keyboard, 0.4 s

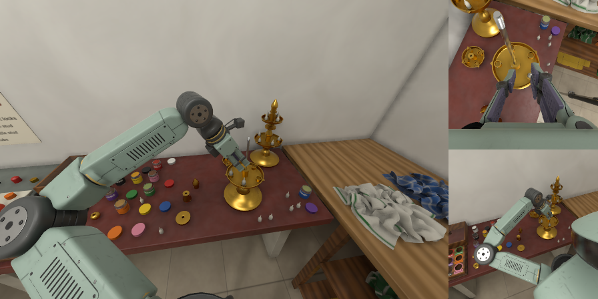R 51 327 394, 49 84 26, 46 0 -89, 29. Base. Camera 566, 0 58 82, 100 0 0

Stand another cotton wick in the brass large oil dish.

> d84 f18 s12 k5 e6 j11
